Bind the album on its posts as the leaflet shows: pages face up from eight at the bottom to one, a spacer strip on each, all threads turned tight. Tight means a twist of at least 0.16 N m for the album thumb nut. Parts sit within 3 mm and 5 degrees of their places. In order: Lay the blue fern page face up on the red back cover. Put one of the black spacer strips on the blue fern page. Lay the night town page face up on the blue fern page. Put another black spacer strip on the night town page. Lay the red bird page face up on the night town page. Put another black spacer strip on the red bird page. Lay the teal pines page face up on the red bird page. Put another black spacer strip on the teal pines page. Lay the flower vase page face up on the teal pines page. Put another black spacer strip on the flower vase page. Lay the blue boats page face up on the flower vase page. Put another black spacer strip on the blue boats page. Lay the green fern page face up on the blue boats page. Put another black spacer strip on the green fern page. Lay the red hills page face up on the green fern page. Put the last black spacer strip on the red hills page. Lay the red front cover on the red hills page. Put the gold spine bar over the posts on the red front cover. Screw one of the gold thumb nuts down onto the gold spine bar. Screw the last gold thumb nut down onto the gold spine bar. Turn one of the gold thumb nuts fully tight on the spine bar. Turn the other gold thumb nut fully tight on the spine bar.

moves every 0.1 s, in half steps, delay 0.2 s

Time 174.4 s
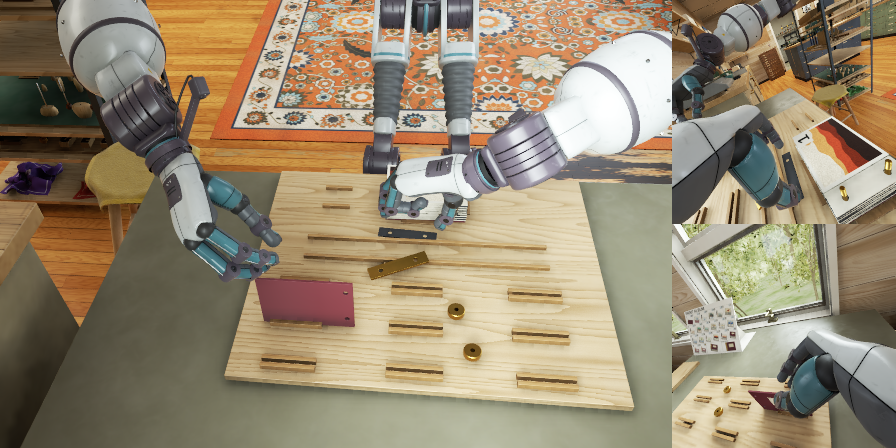C544 R466652395574567494487505401016t522540653i530577655m505576654e388594529 L522676437486597520597518482047t521488653i522396655m509445593e648605474

hold
hold
hold
hold
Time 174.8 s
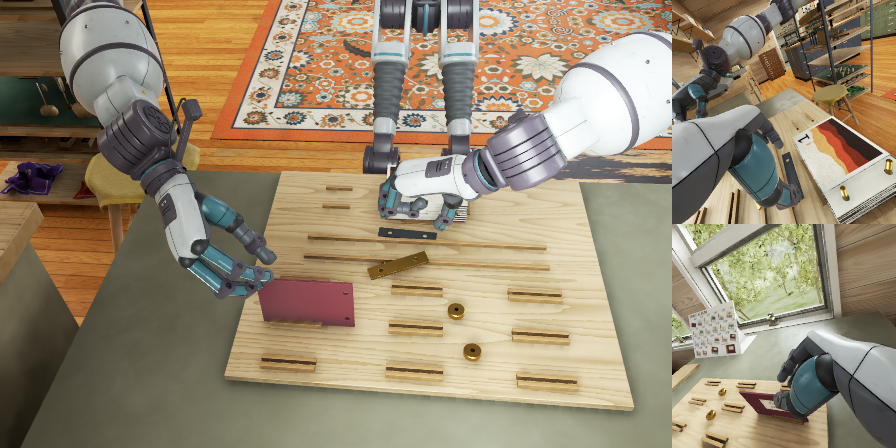C544 R465658393576565492489501401016t522540653i530577655m505576654e388600529 L522676437486597520597518482047t521488653i522396655m509445593e648605474

hold
hold
L501518502
L497534503501500502500
L485530505
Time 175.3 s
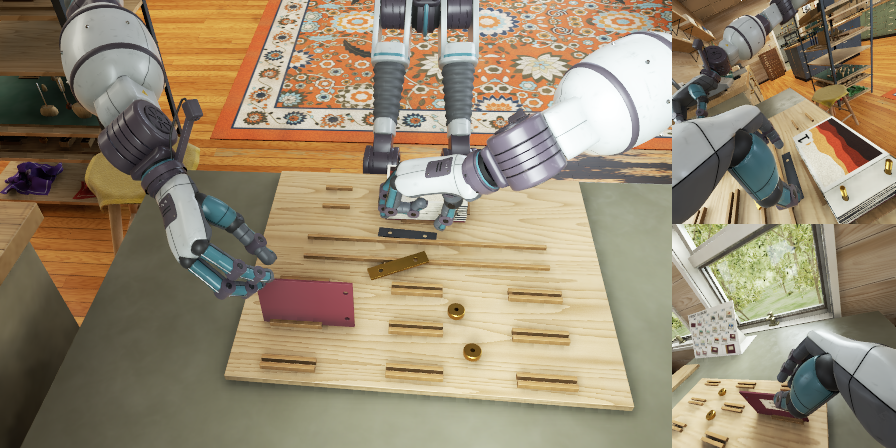C544 R465658393576565492488501401016t522540653i530577655m505576654e388600529 L522676437486597520597518482047t521488653i522396655m509445593e648605474

L472510504e477500489
L464502507
L458500509t500498500
L458500509t500497500
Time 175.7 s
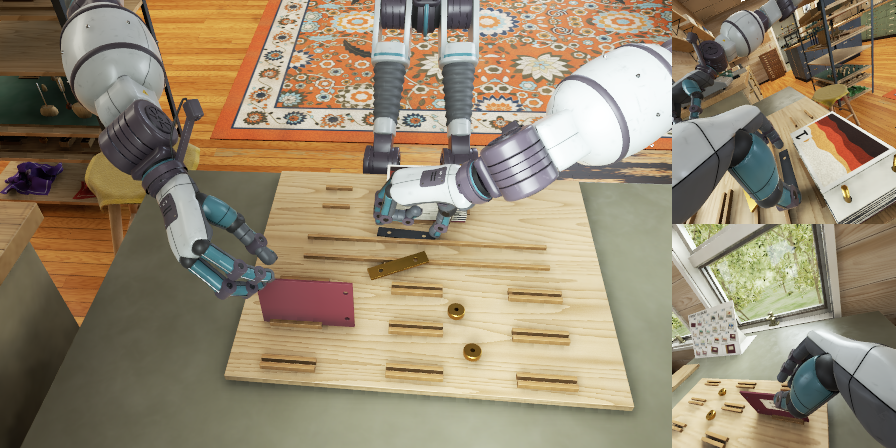C544 R465658393576565492488501401016t522540653i530577655m505576654e388600529 L519681437485597520597518482049t522490653i522396655m509445593e646608473

L460500506
L462500507t500499500e470498487
L460500508500500500500e471498489
L458500509e468498488
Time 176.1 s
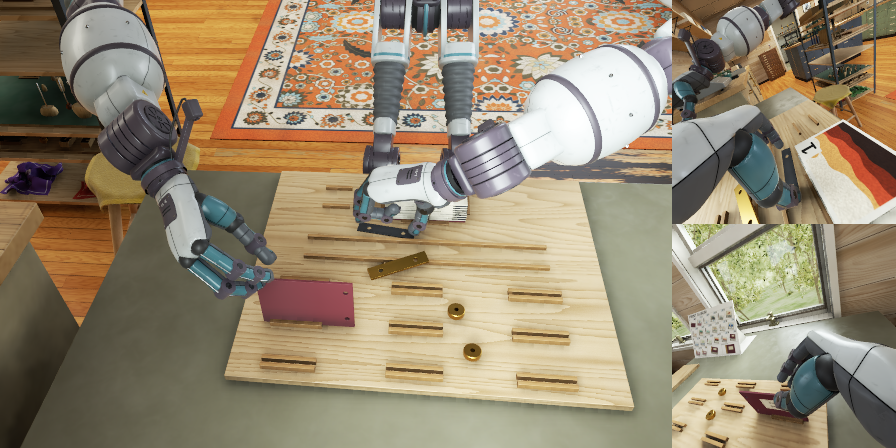C544 R465658393576565492488501401016t522540653i530577655m505576654e388600529 L510681439485597521597518482047t522488653i522396655m509445593e640608470

L460502508e468498488
L460500508
L460500508
L460500508
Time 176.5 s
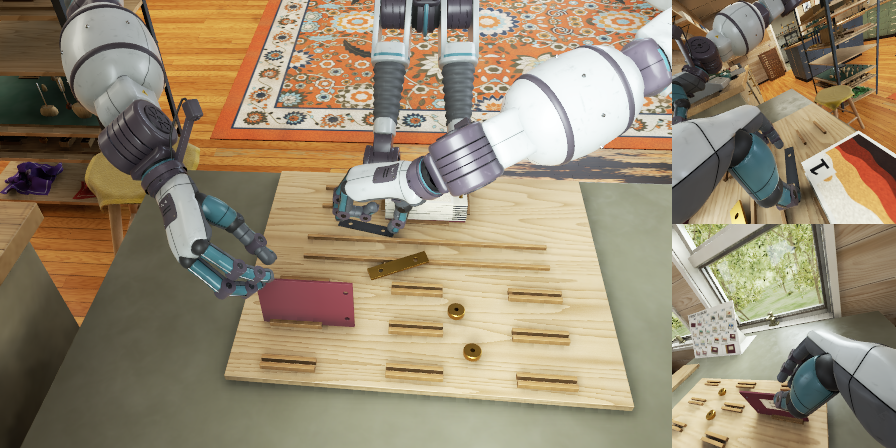C544 R465658393576565492488501401016t522540653i530577655m505576654e388600529 L502681441486597521597518482047t522489653i522396655m509445593e633608468

L460500508
L460500506e469496492
L460500508e467494491
L460500508e468498493
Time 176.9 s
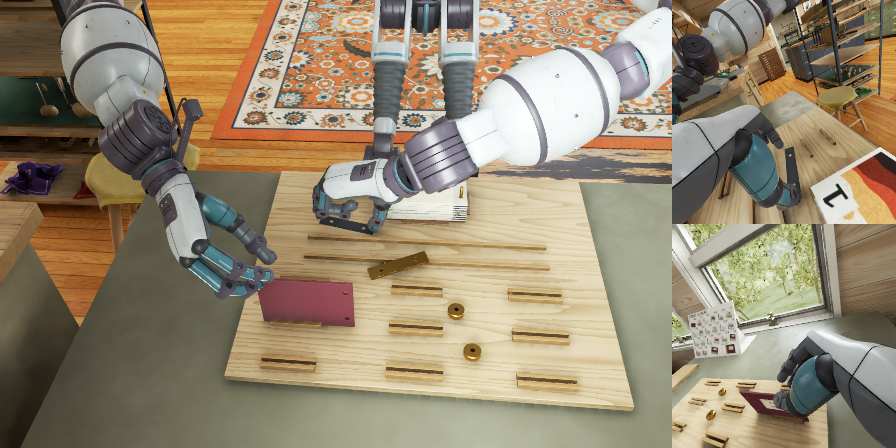C544 R465658393576565492488501401016t522540653i530577655m505576654e388600529 L493681443486597521597518482047t522488653i522396655m509445593e626608466

L460500508e468502494
L464500507e470500494
L468498505
L480486503
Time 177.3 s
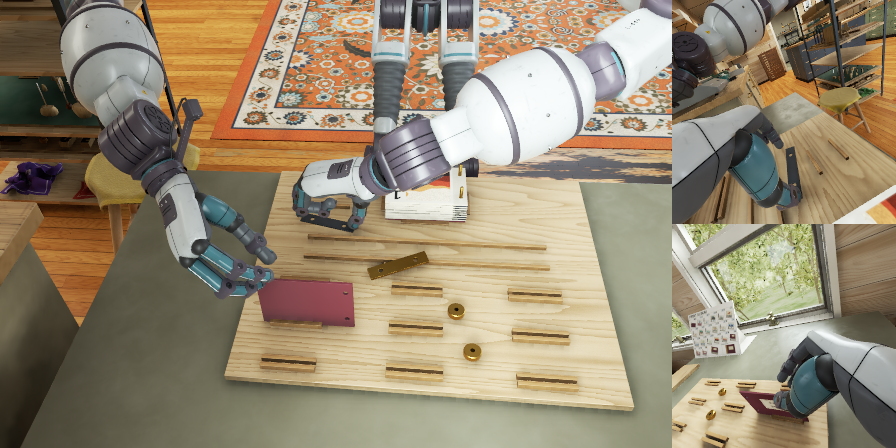C544 R465658393576565492488501401016t522540653i530577655m505576654e388600529 L485681444486597521597518482047t522489653i522396655m509445593e619608464

L492472503
L500470500
L502474499
L502486499
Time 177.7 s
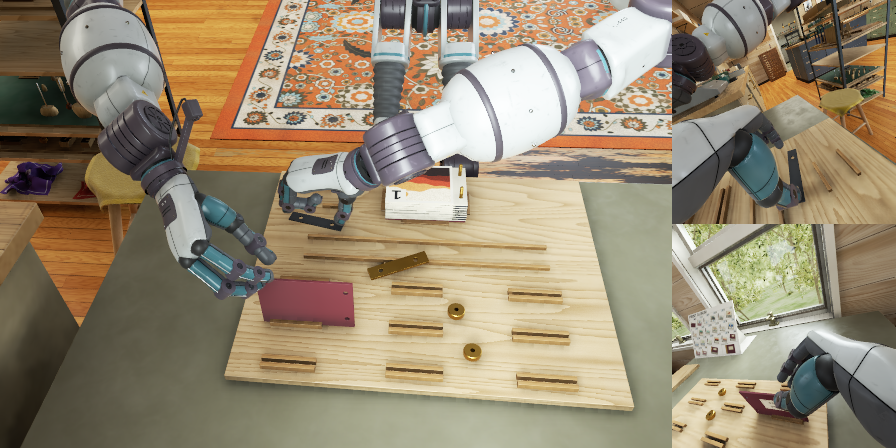C544 R464658393576565492488501401016t522540653i530577655m505576654e388600529 L480678445486597521597518482047t522488653i522396655m509445593e615606463

hold
hold
hold
hold
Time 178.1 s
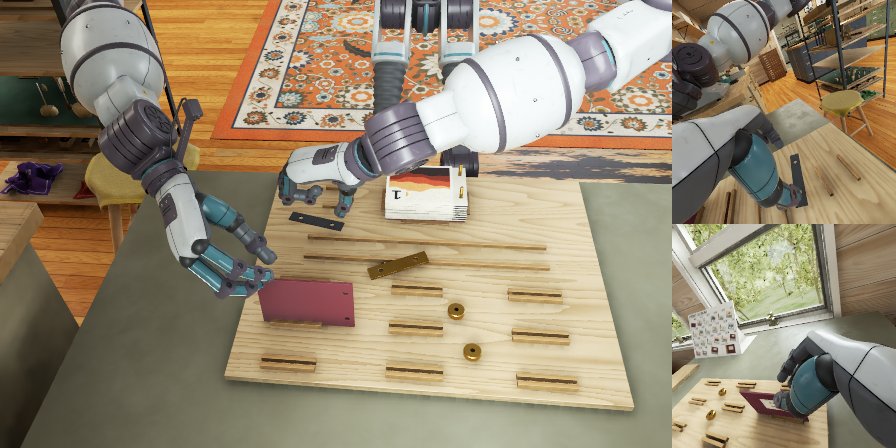C544 R465658393576565492488501401016t522540653i530577655m505576654e388600529 L480675445485597521597518482047t522488653i522396655m509445593e616605463

L498500501499490498500t500498497i500503494e504480499
L499500503499480496500t501494490i501507488
L498498505498470494500t502490483i502508484
L498498505498462494500t502491484i503508487e503420497
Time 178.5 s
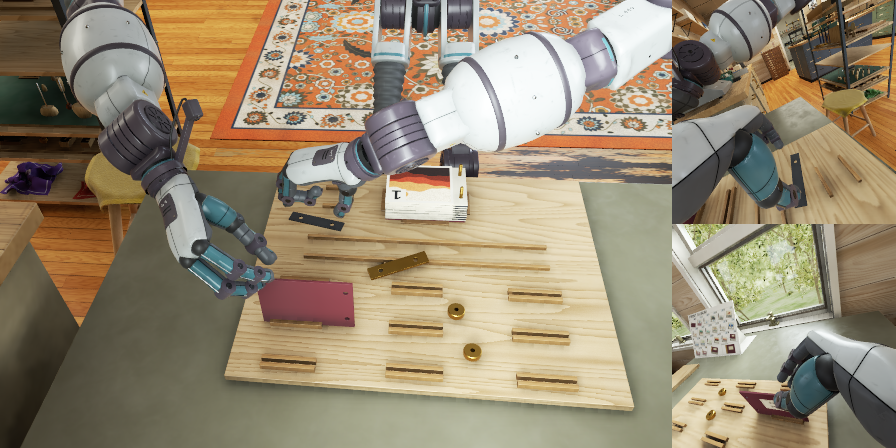C544 R465658393576565492488501401016t522540653i530577655m505576654e388600529 L480675445485597520598517487043t522486652i522399651m509445593e616603463

L497498503497460492500t501492490i502508493
L497498503497460492500t500492496i501509498e464368500
L497500503498468494500t500491498i501506499
L499498503499476496500i501506499
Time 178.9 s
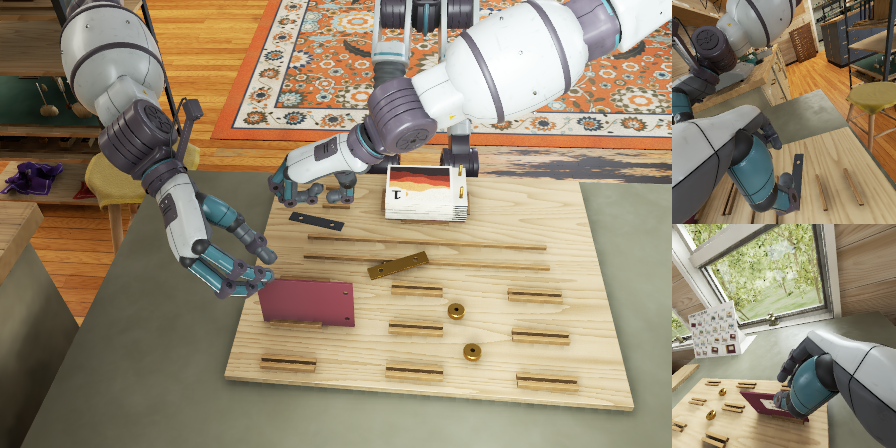C544 R465658393576565492488501401016t522540653i530577655m505576654e388600529 L479675446486598515598512514026t524474634i525411636m509445593e617587462

L499500503499480496500t500495500e435394515
L496498501497480497500t501500500i500502500e409380524
L499500504501484496500t501500500
L502500506501486496500t500503500i500501500e468462512
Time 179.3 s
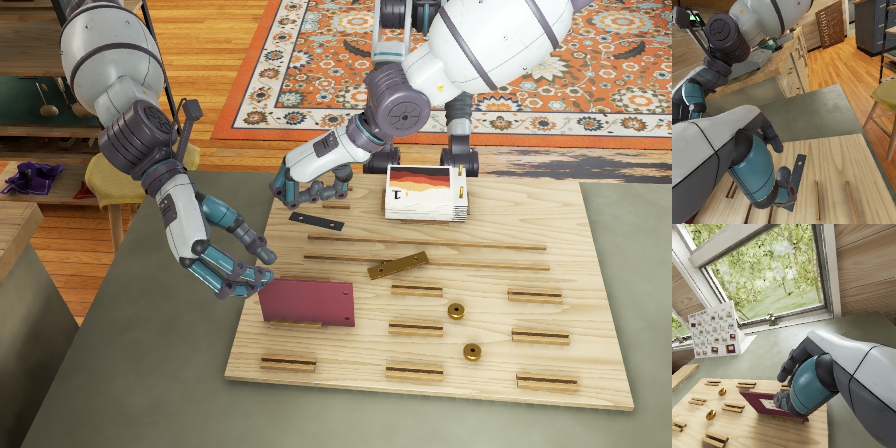C544 R465658393576565492488501401016t522540653i530577655m505576654e388600529 L479675446486598512594509532014t524466633i526418635m509445593e605563464

L501502502499486496500t500499499i501504499m500500498e506508498
L497500499499486498500t499500500i500500501m500500501
L497500499499486498500t500497500i500501500m500500499
L499502503499486498500t500499500i500498500m500500501e538556486
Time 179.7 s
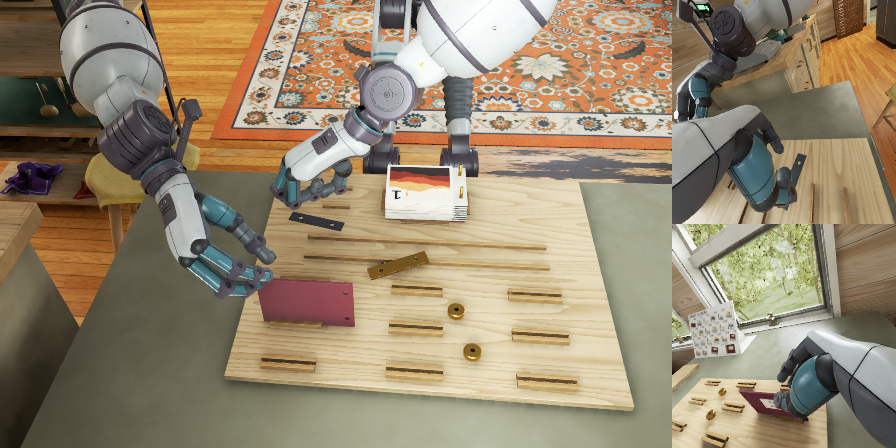C544 R464658393576565492488501401016t522540653i530577655m505576654e388600529 L479675447488599510591507541013t525467633i526420635m509445592e598553467

L499502503499484496500t500499500i500499500e538554488
L499502503498474494500
L497502503498464494500
L495502504497458492500e497536492
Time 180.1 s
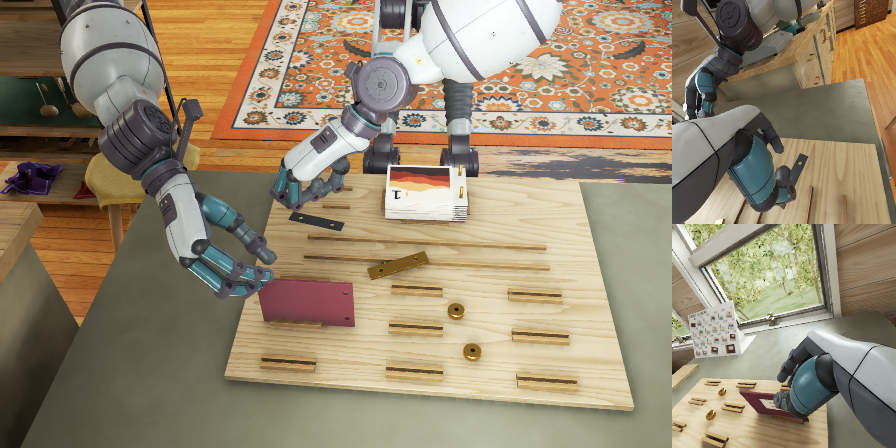C544 R465658393576565492488501401016t522540653i530577655m505576654e388600529 L479676447489599508585505552013t524465633i526419635m509446593e605563464

L496500506497458492500
L494500506497458492500e466510495
L494502506497458491500e456502497
L493500505497458491500e448498498
